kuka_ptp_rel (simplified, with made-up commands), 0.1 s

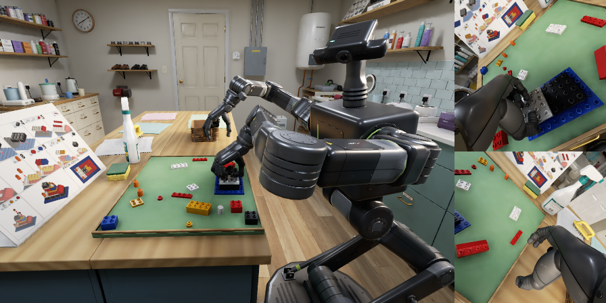R joints 140 72 -113 125 -96 73 -132, 445 -286 116, -4 -1 -100, 99 10 -4, 70, tips 15 4 124, 24 89 125, 6 90 125, -10 40 66, -21 39 60. L joints 107 20 -88 119 65 -92 93, 433 -12 45, -6 0 -100, -99 10 6, 13, tips 17 -26 106, 18 -64 106, 6 -43 74, -10 -40 66, -21 -39 59. Torso joints 188. Base. Camera 513 646 392, -11 -93 -35, -99 11 1

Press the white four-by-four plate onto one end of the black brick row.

R: PTP_REL {A1 -0.01, A2 -0.01, A3 0.00, A4 -0.05, A5 0.01, A6 -0.01, A7 -0.04}
R: GRIP(70.0)
L: PTP_REL {A1 -0.45, A2 0.14, A3 0.11, A4 -0.64, A5 0.69, A6 0.46, A7 -0.79}
L: GRIP(7.2)
L: SET_thumb({thumb_x 0.6, thumb_y -1.6, thumb_z -0.7})
L: SET_index({index_x 0.1, index_y 1.3, index_z -0.4})
L: SET_middle({middle_x 0.0, middle_y 0.4, middle_z -1.0})
L: SET_little({little_x 0.4, little_y -0.1, little_z -1.0})
